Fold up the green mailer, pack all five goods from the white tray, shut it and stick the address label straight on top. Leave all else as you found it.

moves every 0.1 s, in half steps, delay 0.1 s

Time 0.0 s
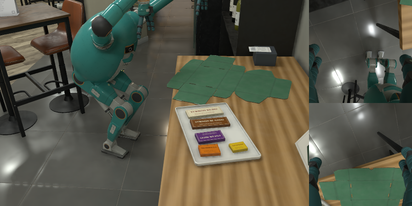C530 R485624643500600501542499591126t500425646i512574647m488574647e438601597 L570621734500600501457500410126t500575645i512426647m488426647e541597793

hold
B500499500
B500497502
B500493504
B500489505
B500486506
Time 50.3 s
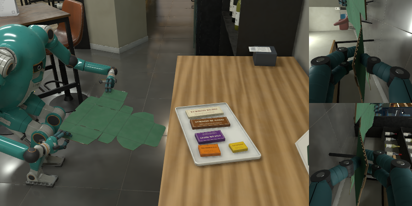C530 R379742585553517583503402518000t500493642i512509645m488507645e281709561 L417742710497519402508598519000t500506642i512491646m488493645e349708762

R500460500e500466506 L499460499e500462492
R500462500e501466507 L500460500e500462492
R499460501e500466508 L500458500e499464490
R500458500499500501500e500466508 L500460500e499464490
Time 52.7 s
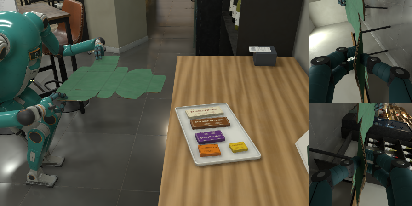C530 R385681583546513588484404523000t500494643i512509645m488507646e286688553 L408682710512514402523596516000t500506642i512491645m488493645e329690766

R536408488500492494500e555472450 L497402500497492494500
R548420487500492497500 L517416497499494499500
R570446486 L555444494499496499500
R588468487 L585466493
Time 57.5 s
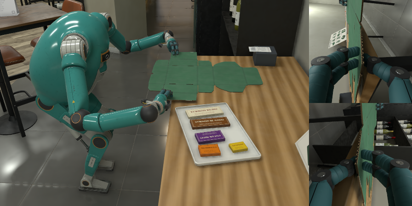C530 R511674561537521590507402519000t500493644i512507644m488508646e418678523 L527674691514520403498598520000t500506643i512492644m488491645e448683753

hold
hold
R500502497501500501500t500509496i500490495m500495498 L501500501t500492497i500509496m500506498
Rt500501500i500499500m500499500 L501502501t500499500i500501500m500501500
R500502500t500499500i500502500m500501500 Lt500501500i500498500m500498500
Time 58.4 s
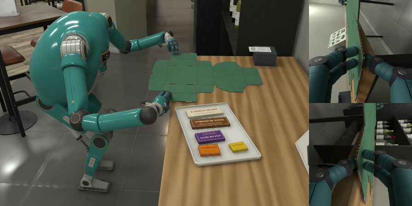C530 R509675557537520590508402519005t500489644i512511645m488512646e417678523 L527675696513521403498598520005t500510643i512489644m488488645e447682754

R478492443496500501500t500487501i500512501 L493492562504500501500t500513502m500489501
R494450462476500510500e502436453 L502456537520500503500t500509502i500492502m500493501
R511406492456498518500t500499501i500502501m500501501 L511422509537498506500t500505501i500495501m500496501
R515406536445496518500m500499500 L527414488541490508500t500503500i500497500m500497500
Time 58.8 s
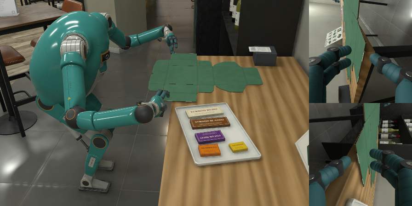C530 R507668547536533587512405530031t500475645i512523646m488524646e415671517 L527669706513530406496595530031t500524645i512477647m488476646e447677759

R512432572445496512500t500503500i500497500m500496500 L541430477539480509500t500504500i500496500m500497500
R510452599446494508500t500503499m500498499 L557450464532468510500m500497500
R510460608449494505500t500508498i500494499m500494499 L569466453524456510500t500504500i500496500m500496500
R508466606450494503500t500501500i500499500m500499500 L572476450520454509500
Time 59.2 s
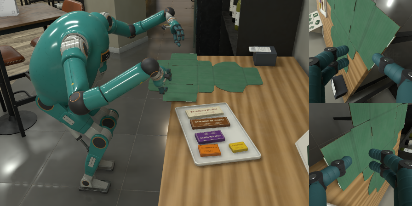C530 R509655564528568568518427566025t500478645i512521646m488521646e424649508 L537657700526555421481583552039t500528645i512473647m488473647e457659766

R505468601453494504500t500507498i500494499m500494499e611460531 L569480453518456507500t500501500i500499500m500499500
R506468598456494504500t500501501i500497501m500498501e633492560 L566480456518456507500t500502500i500498500m500498500
R507470599457494505500t500503501i500496501m500496501e639484577 L564480454518456507500t500502500i500498500m500498500
R507470602456492504500t500502502i500496501m500497501 L566480453520456506500t500504500i500496500m500496500
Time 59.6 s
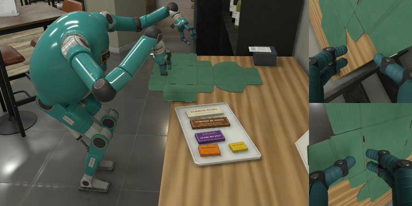C530 R510650585523588542516454587016t500483644i512516646m488517646e448639514 L552652690545568442459574553044t500531645i512470647m488470647e469648764

R505468609452492505500t500504501i500496500m500495500 L572480447521454507500
R504468602456494504500t500504499i500496499m500496499 L567480452518458507500
R503480561473496501500t500502500i500498500m500499500 L539488471511474503500
Rm500499500 L511496489
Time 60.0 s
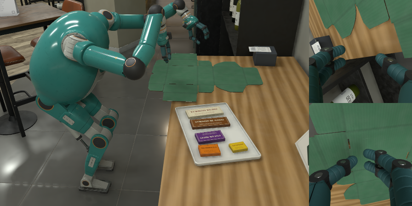C530 R511644605519597512512485598008t500487645i512512647m488513646e476627537 L566648682556576467440565547050t500534645i512467647m488467647e487640750

L499500496
hold
R500500500
R499500501t500502500i500499500m500498500
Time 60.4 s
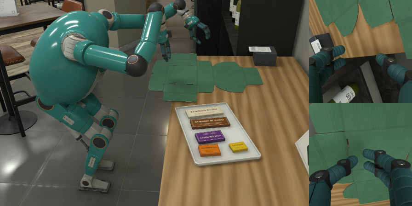C530 R510644606519598511512486598008t500487646i512512647m488512647e478626540 L566648681556576468439564546050t500534645i512467647m488467647e489639747

R497522525490500498500t500503499i500497499e511486514 L507504496487486515500
R495552558473500495500t500501500i500498500m500499500e532466550 L519508490470468538500t500501500i500499500m500499500
R493570579465500492500t500505500i500494500m500495500e543450578 L527510488460458550500
R493574582462500492500e542446595 L527510488458454552500
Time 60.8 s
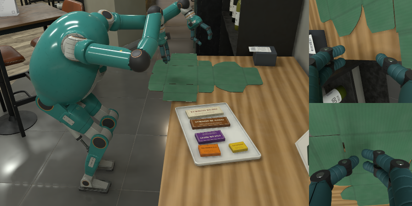C530 R510651614521598499512499599004t500489645i512510647m488511647e481623545 L569649680547581465422557527051t500534645i512467647m488467647e491639743

R495582566469500494500t500505500i500495500m500495500e533454588 L526512486458452552500i500499500m500499500
R495588547479500495500t500502499i500497499m500498499e520470567 L526512486458454552500t500501500i500499500m500499500
R497572523489500497500t500508496i500493497m500494497e509486536 L524514488458454552500
R501540507t500516492i500487494m500488495 L526510486458452549500t500501500i500499500m500499500
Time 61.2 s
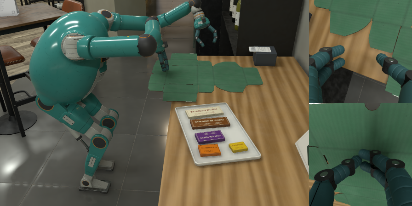C530 R508669626524595478513519597000t500494645i512505647m488506646e488613563 L574652677529583452404523482052t500535645i512466647m488466647e497639733

R500520500t500522488i500482491m500483492 L524514488460452550500
R499516499 L524516488458454552500t500501500i500499500m500499500
R501516499t500518489i500485492m500486493 L524514488458454552500i500499500m500499500
R501518499t500515491i500487493m500488494 L526514489460454550500t500501500
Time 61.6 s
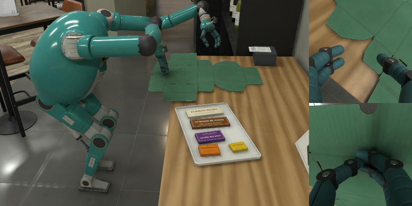C530 R508674626525594478513519597000t500499643i512502645m488502645e489614565 L580654674518573435417476450054t500536645i512465647m488465646e500638725

R501512499 L526514489460454550500i500499500m500499500
R501506499 L524514488457452550500t500501500i500499500m500499500
L524514488458452552500
L523516486460454550500i500499500m500499500
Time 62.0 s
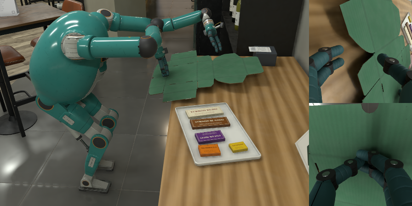C530 R509676626525594478513519597000t500499643i512502645m488503645e489615565 L585657671518556420455432442055t500537645i512465647m488465646e501638719

L519528482465460542500
L513552476474470534500
L506544480483482520500
L502520490
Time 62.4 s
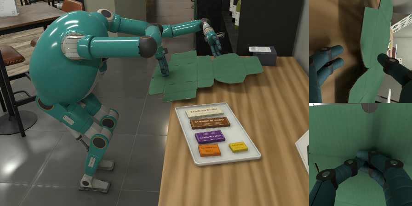C530 R509676626525594478513519597000t500499643i512502645m488503645e489616565 L589664667525543413493412454056t500537645i512464647m488464646e500646717

hold
hold
R500502500 Lm500496500
Lm500496501
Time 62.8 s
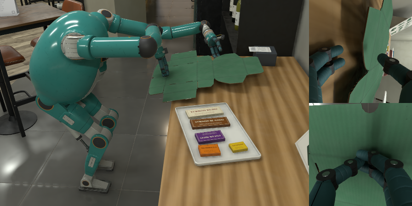C530 R509676626525594478513519597000t500499643i512502645m488503645e489616565 L589664667527542413494411455055t500537645i512464647m488466646e499648717

Lm500495501
hold
Lm500495500
Lm500495500
Lm500494500
hold
hold
Lm500494500
hold
Lm500493500
hold
hold
hold
Lm500493500
hold
hold
hold
Lm500493500
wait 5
Lm500492500
L499506487
L496502462
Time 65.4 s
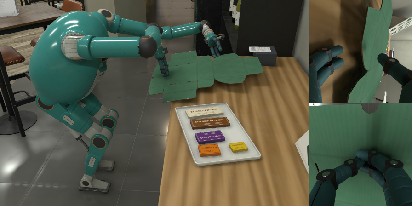C530 R508676626525594478513519597000t500499643i512502645m488503645e489616565 L589664666527542413494411455056t500537645i512464647m488464647e499648717

Ri500487493 L491502439
Rt500516491 L490504432m500495500
L491506433m500497500
Rt500515491 L491506433m500498500e500514480
